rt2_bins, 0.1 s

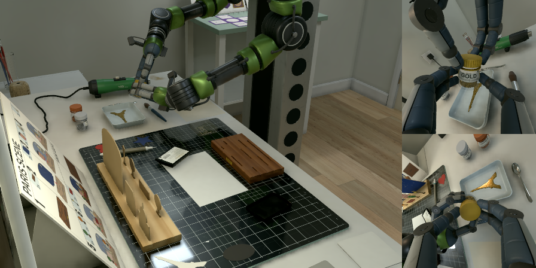R 387 -39 122, 51 31 -80, -18 -87 -45, 28, tips 0 -22 144, 12 22 146, -12 23 146. L 402 -23 91, 48 -87 -9, -70 -32 -64, 30, tips 0 24 145, 12 -23 146, -12 -24 146. Base. Camera 817 1213 634, -40 -78 -47, -89 46 0

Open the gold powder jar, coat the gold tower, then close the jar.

0 128 128 128 128 128 128 229 128 128 128 128 128 128 128 128 128 128 128 128 128 128 128 226 128 128 129 128 128 128 128 128 128 128 128 128
